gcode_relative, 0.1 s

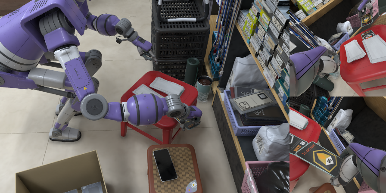R 664 -313 353, 8 -5 -100, 85 53 4, 36, tips 15 12 124, 15 82 125, 6 43 68, -10 42 60. L 491 118 380, 16 -7 -98, -91 38 -18, 0, tips 32 -78 95, 29 -110 121, 5 -40 64, -10 -38 58. Camera 441 -1023 1265, 2 70 -71, 100 -4 -1

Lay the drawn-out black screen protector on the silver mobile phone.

T1 G91 G1 X-10.8 Y-17.2 Z-2.1 A0.0 B0.2 C-1.9 S21.0
